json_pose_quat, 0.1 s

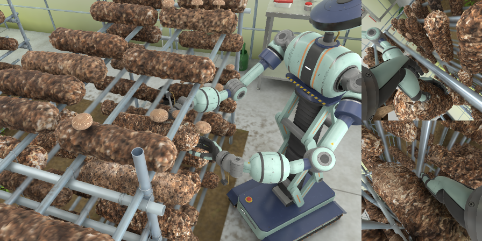R 872 -107 1135, 82 49 29, 43 -18 -89, 0, tips 56 103 75, 22 110 122, 3 100 125, -13 94 121. L 732 27 1089, 77 -64 8, 58 74 32, 53, tips 15 -12 124, 21 -80 125, 4 -80 125, -13 -82 122. Camera 1103 816 2036, -28 -69 -67, -90 43 -6
{"right": {"position": [0.872, -0.107, 1.135], "rotation": [0.611, -0.564, 0.189, -0.522], "gripper": 0.000, "thumb": [0.056, 0.103, 0.075], "index": [0.022, 0.110, 0.122], "middle": [0.003, 0.100, 0.125], "ring": [-0.013, 0.094, 0.121]}, "left": {"position": [0.732, 0.027, 1.089], "rotation": [0.723, 0.332, 0.591, -0.132], "gripper": 0.053, "thumb": [0.015, -0.012, 0.124], "index": [0.021, -0.080, 0.125], "middle": [0.004, -0.080, 0.125], "ring": [-0.013, -0.082, 0.122]}}

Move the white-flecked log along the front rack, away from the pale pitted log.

{"right": {"position": [0.857, -0.119, 1.143], "rotation": [0.600, -0.561, 0.196, -0.536], "index": [0.023, 0.102, 0.126], "middle": [0.003, 0.097, 0.125]}, "left": {"position": [0.724, 0.017, 1.093], "rotation": [0.722, 0.343, 0.583, -0.146], "gripper": 0.051, "thumb": [0.011, -0.014, 0.124], "ring": [-0.013, -0.077, 0.121]}}
